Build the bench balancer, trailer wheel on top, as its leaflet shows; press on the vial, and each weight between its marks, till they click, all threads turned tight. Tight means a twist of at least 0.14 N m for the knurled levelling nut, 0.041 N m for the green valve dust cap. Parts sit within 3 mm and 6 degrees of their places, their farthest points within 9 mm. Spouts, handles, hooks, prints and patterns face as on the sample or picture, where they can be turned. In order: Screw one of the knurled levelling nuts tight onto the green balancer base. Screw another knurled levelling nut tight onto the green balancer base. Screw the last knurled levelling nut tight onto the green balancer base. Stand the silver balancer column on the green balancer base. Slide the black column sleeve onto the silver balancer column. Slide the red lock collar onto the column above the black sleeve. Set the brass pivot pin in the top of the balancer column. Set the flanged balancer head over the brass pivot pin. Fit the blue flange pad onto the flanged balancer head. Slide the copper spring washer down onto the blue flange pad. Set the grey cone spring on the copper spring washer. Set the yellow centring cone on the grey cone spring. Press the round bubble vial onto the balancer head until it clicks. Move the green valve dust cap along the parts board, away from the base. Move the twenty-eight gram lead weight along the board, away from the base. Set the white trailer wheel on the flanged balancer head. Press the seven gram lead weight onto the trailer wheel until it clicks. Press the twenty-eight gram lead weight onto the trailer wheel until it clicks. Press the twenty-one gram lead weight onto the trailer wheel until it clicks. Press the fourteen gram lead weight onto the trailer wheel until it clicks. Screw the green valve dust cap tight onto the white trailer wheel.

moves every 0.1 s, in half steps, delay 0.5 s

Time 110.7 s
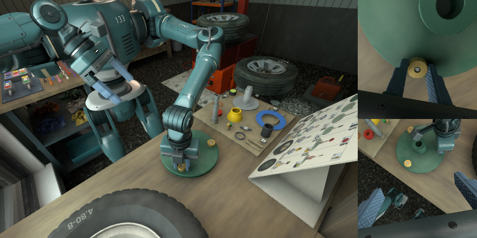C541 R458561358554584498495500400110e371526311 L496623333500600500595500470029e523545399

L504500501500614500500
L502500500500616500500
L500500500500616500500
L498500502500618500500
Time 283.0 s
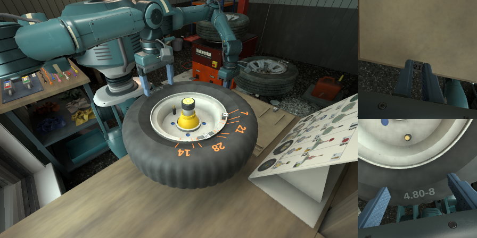C541 R477574378501600499431500427091e420522329 L552614436500600500425500434015e540539508

Re502500502 L481424426500496500500e532480427
L481422426500494500500
L481420426500494500500
L478428425500496500500
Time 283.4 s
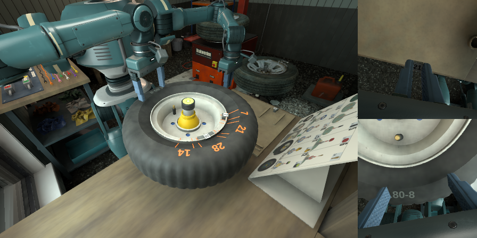C541 R473574374501600499443500418091e415524326 L549599423500600501427501432015e545539500

L477436417500496500500
L475456407498494500500
L474478401498492500500
L472494397500492500500e496482395
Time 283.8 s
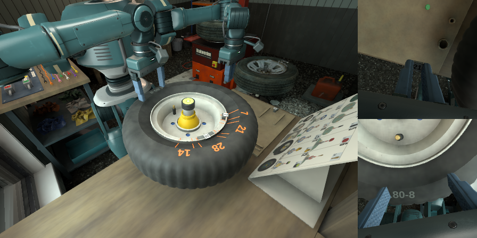C541 R473574374501600499443500418091e415524326 L544580406500600501430501429015e553534480

L471500395500494500500e487482395
L471502393498494500500e479484394
L473500395498494500500
L473500395498492498500
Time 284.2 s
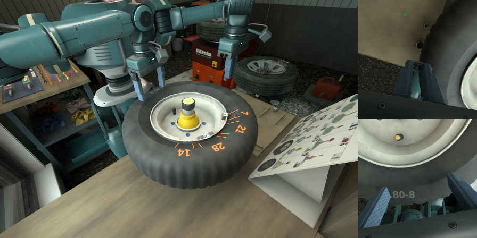C541 R473574374501600499442500418091e415524326 L539570388500600500433500426015e555529459

L473502395498492498500
L471504395500494500500
L474506401500494500500
L480516424
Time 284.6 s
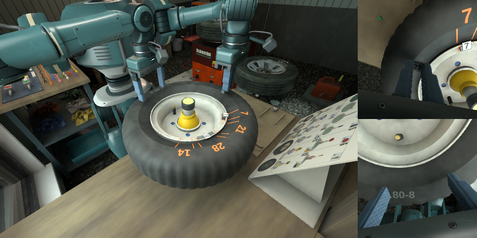C541 R473574374501600499442500418091e415524326 L533570366500600501437500423015e551526437

L490524453498498498500
L498520480
hold
hold
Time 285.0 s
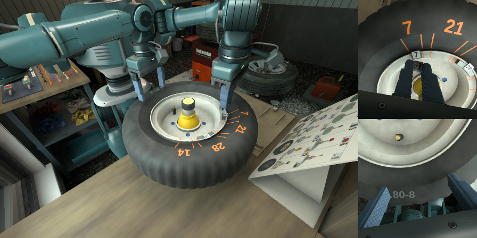C541 R473574374501600499442500418091e415523326 L527570347500600501440501420015e544525422

L500500500
L500502500500498500500
R500504500 L498512502
R500508500 L496520503
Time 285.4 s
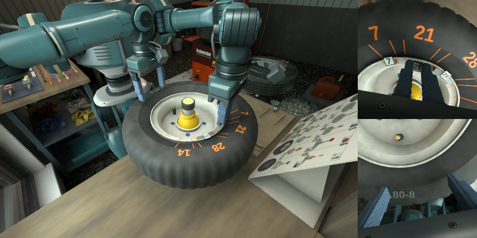C541 R473574374501600499442500418091e415523326 L525574338500600500442500419015e537527411

R500512500 L496522503
R500512498 L498518500
R500510498 L502514500
R500508500 L502512500
R500506500
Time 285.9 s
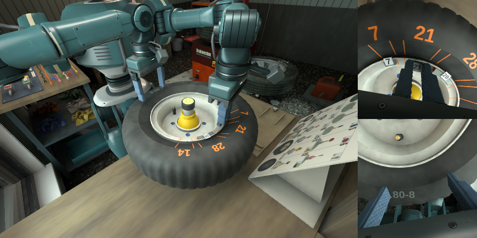C541 R473574374501600499442500418091e415524326 L525575338500600500442500418015e537528411

hold
hold
hold
R500506500 L500510500
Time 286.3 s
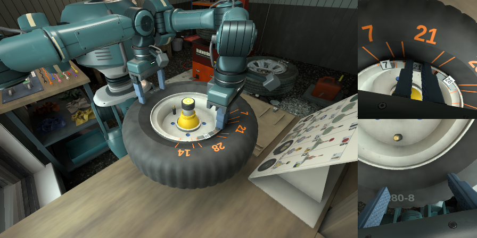C541 R473577374501600499442500418091e415525326 L525579338500600500442500418015e538530412

R500514500 L500520500
R500518500 L500528500
R500524500500498502500 L500538500
R502530498 L502546500
R502536498 L502554500
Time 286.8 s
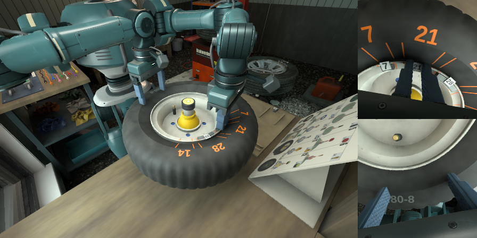C541 R473577374501600499442500418091e415525326 L525579338500600500442500418015e538530412

L502558500
L504556499
R501524496 L504548499
R501516496 L504536499
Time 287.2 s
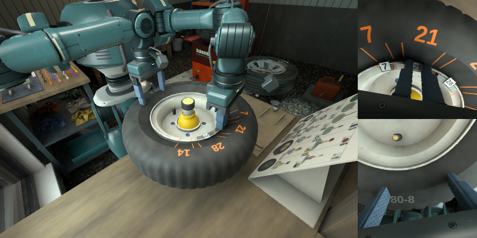C541 R473578374501600499442499418091e415526326 L524579338501600499442500418015e538530412

R501506496 L504524499
R500498498 L502512500
R500498498 L500502502
L498494502
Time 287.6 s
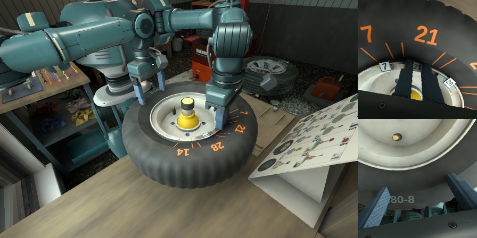C541 R473578374501600498442499419091e416526326 L524579338502600498442500418015e538530412

hold
L500496500
hold
hold
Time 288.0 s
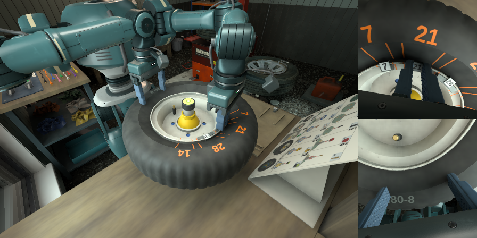C541 R473577374500600499442499418091e415526326 L525580338501600500442500418015e538530412

L500496500500500500510
L502496500500500500508
hold
L500502500500500500500
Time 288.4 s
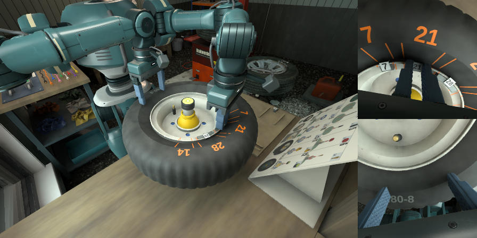C541 R473577374500600499443499418091e415525326 L525579338500600500442500418015e538530412

hold
hold
hold
hold
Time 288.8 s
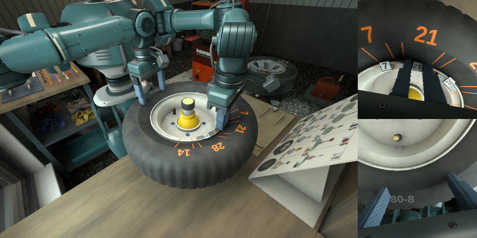C541 R473577374500600499443499418091e415525326 L525579338500600500442500418023e538530412

hold
hold
L500502502
hold
hold
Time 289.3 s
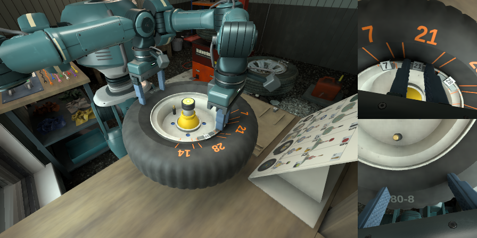C541 R473577374500600499443499418091e415525326 L525579338500600500442500418023e538530412

hold
R500488500 L502478502500496500500
R500478500 L510458508500490500500
R500480500 L534456531500466500500
L558474555500442500500
L575488570500426500500
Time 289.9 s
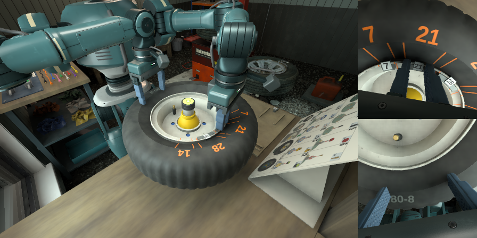C541 R473577374500600499443499418091e415525326 L525579338500600500442500418023e538530412

L582498575500420500500e542492578
Re498494500 L582504575500418500500
L582506575500418500500
L580510575502418500500
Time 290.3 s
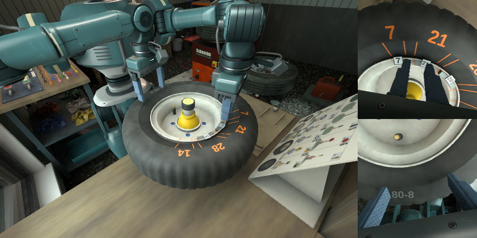C541 R473574374500600499443499418091e415524326 L531572344500600500462500407023e542526418

L580518573502420500500
L577532569500422500500
L573548566500426500500
L570558565502430500500
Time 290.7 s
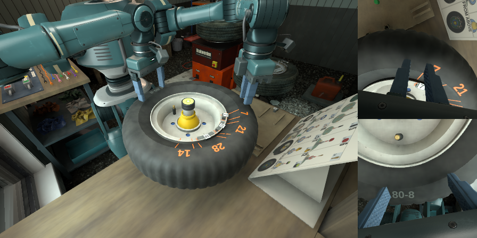C541 R473574374500600499443499418091e415523326 L548572360500600499520499402023e550526435

L568562563502432500500
L568562563500432500500
L568562563500432500500
L568564563502432500500
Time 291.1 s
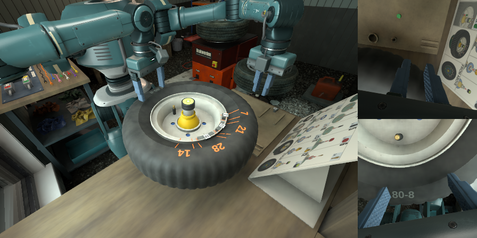C541 R473574374500600499443499418091e415523326 L563577373500600499565500424023e554528446

L568564561502432498500
L570564563500432498500
L568562563500432498500e500514522
L568562563500434500500
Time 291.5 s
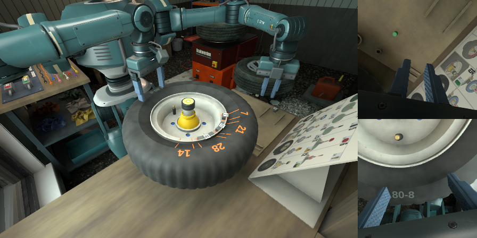C541 R473574374500600499443499418091e415523326 L579591387499600500595501470023e556535459

L563560558500436500500
L554552549500446498500
L541536535500460498500
L522518520500478498500
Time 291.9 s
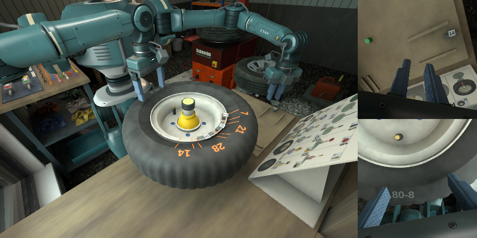C541 R473574374500600499443499418091e415523326 L593604400499600500598501519023e556539464

hold
hold
hold
hold
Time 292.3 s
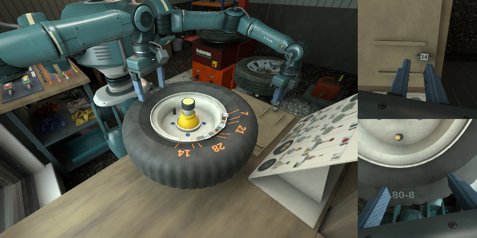C541 R473574374500600499443499418091e415523326 L604615410499600499584501555023e556543465

hold
hold
L500498498
hold
hold
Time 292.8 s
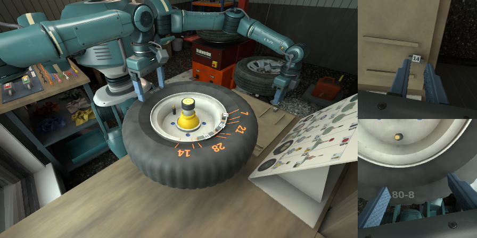C541 R473574374500600499443499418091e415523326 L605616411500600499582500557023e556543465

hold
L500518500
L502534498500498500500
L502542498
L500538498500498500500
L500530498500498500500
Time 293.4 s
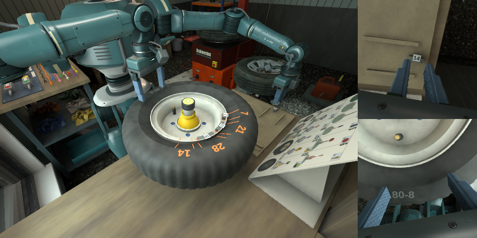C541 R473574374500600499443499418091e415523326 L605615411500600499582500557023e556543465

L500522500
hold
hold
L500502500500500500487
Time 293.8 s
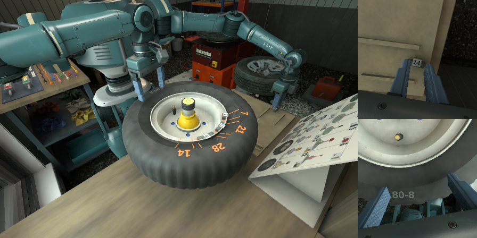C541 R473574374500600499443499418091e415523326 L605623410500600499581500558023e556546463

hold
hold
hold
hold
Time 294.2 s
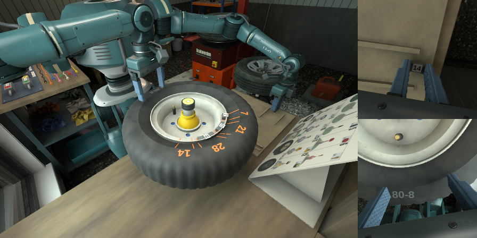C541 R473574374500600499443499418091e415523326 L605626410500600499581500559023e555548462

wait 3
R510500512500514500500 L498480498500502500500
R522500522500526500500 L493456495500508500500
R530500531500534500500 L478434480500524500500
R532500531500536500500 L460426467500544502500
R530500531500536500500 L443424451500560502500
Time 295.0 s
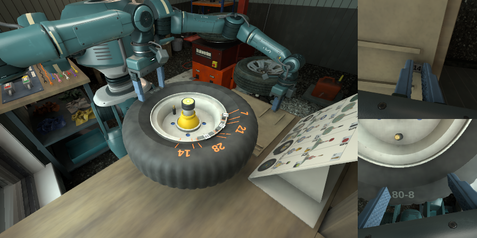C541 R473574374500600499443499418091e415523326 L605626410500600499581500559015e555548462

R527500528500532500500 L436428446500568500500
R517500517500518498500 L433432445500570500500
L433432445500570502500e499472484
L431432443500572502500e500470478
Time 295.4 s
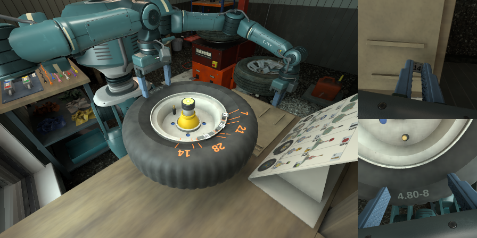C541 R479574379500600499427499432091e422522330 L601614407500600499590500544015e556543465

L431432443500572502500
L434434447500570500500
R500498500 L433432445500570500500
L433430445500570500500
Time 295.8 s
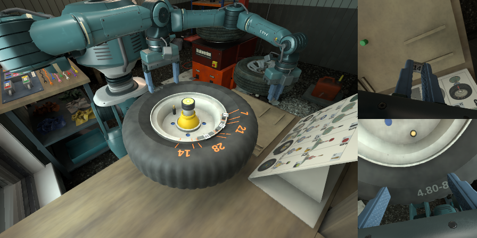C541 R482574383500600499417499444091e426521333 L589601397500600500600500502015e556539465

L431432443500572502500
L431440441498574502500
L426450438500578502500
L422468437500582500500e485478438
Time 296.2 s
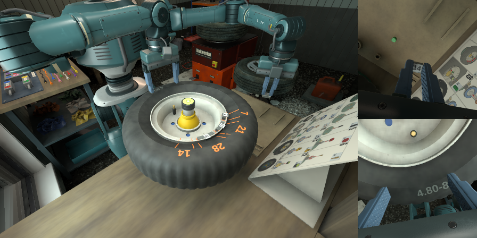C541 R482574383500600499417500444091e426521333 L573585385501600500585500447015e556532458

L415484432500588500500
L415494432498590502500
L414500430500592502500
L417500432500590500500
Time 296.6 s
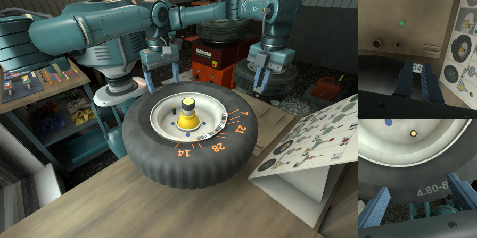C541 R482574383500600499418500443091e426521333 L560573374500600500552500414015e555529450

L412500430498590500500
L414500430498590502500
L414502430498592502500
L414500430498592500500
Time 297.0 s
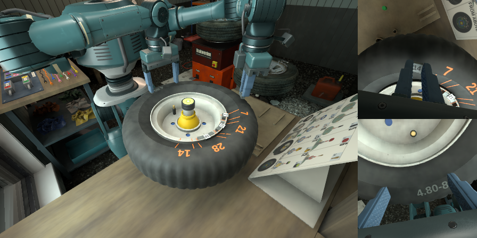C541 R482574383500600499418500443091e426521333 L541570359500600500483500401015e549526432

L414500430498592498500
L417500432498590498500
L419504435500584500500
L438516450500566500500
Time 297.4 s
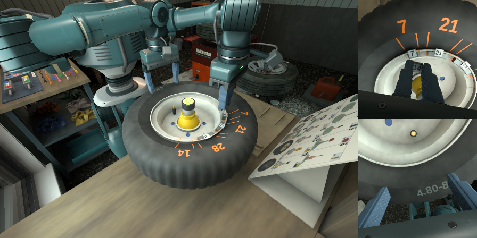C541 R482574383500600499418500443091e426521333 L523570344499600501426500432015e541526416

L462524468498542500500
L485518486498520500500
L495508497
hold
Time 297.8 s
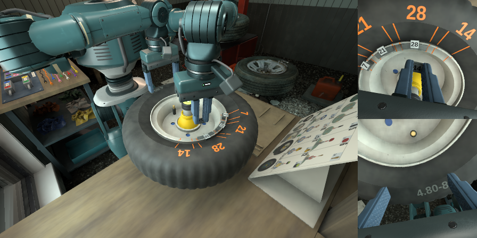C541 R482574383500600499418500443091e426521333 L505570330500600500400500490015e526526401

L500500500
L502502500
R500504500 L498510502
R500508500500502500500 L496522503
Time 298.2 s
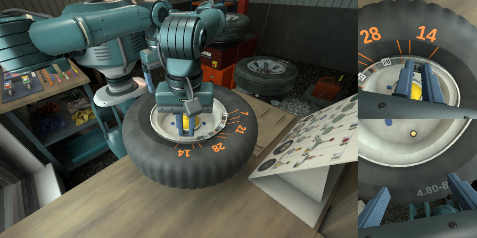C541 R482574383500600499418500443091e426521333 L500574326500600500400500510015e522528397

R500512500 L496524503
R502512500 L500518500
R502510500 L500512498
R500508500 L500510498
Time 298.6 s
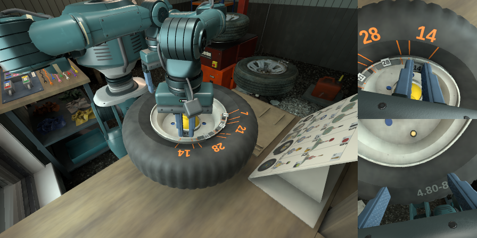C541 R482574383500600499418500443091e426521333 L500574326500600500400500509015e522528397

R500506500
L500502500
hold
hold
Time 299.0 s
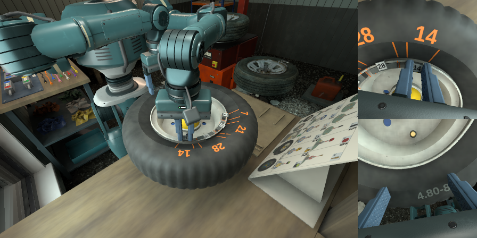C541 R482576383500600499417500444091e426522333 L499578326500600500400500509015e522531397

R500506500 L500510500
R500510500 L500518500
R500514500 L500526502
R500518500500500502500 L502536502
R500524500 L502544500
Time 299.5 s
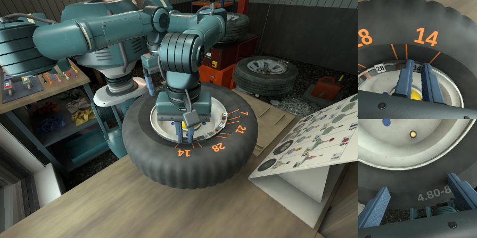C541 R482577383500600499417500444091e426522333 L499579326500600500400500509015e522531397

R500528500 L504550501
L506552501
R502526498 L508550501
R502520498 L508542501
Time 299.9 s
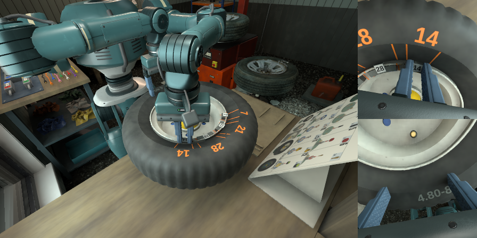C541 R482578383502600499417501444090e426523333 L499580326501600499400501509015e523531397

R502512498 L508530501
R502504498 L508518501
R500498500 L507506503
L505498503
